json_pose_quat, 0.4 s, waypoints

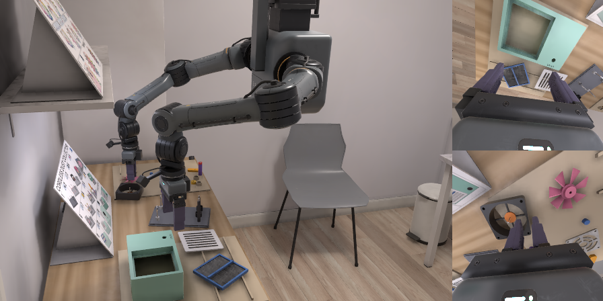R 549 -250 893, 0 0 -100, -28 -96 0, 21. L 455 369 1038, 0 0 -100, 17 -98 0, 94. Base. Camera 582 1425 1653, -24 -90 -36, -97 24 2
{"right": {"position": [0.549, -0.250, 0.893], "rotation": [0.002, 0.990, -0.139, 0.000], "gripper": 0.021}, "left": {"position": [0.455, 0.369, 1.038], "rotation": [0.000, 0.996, 0.087, 0.002], "gripper": 0.094}, "base": [0.000, 0.000, 0.000]}

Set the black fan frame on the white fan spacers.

{"right": {"position": [0.549, -0.248, 0.851], "rotation": [-0.001, 0.990, -0.139, 0.002]}, "left": {"position": [0.455, 0.370, 1.038]}}
